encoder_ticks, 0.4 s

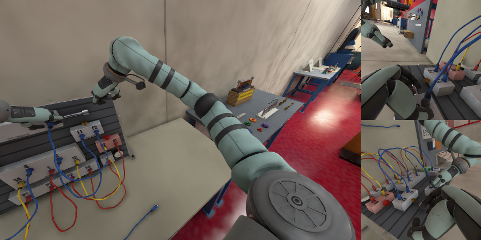R joints 87 46 -40 84 111 -96 -21, 588 -102 427, 57 -14 -81, 0 98 -17, 13, tips 14 21 91, 14 57 92, 5 36 62. L joints 69 13 4 79 85 -117 -30, 626 86 369, 57 -2 -82, 0 100 -3, 13, tips 13 -21 91, 14 -56 91, 5 -37 62. Torso joints 291. Base. Head -38 31. Camera 108 -55 638, 64 -52 -57, -61 -79 5
3037,2574,1589,3005,3312,958,1804,13,14,21,91,14,57,92,5,36,62,2835,2200,2089,2942,3014,717,1706,13,13,-21,91,14,-56,91,5,-37,62,291,0,0,2048,1620,2401

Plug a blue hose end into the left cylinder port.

3037,2574,1589,3004,3312,958,1804,13,14,21,91,14,57,92,5,36,61,2850,2212,2084,2958,3046,689,1748,11,14,-22,90,14,-56,92,5,-37,62,291,0,0,2048,1620,2401
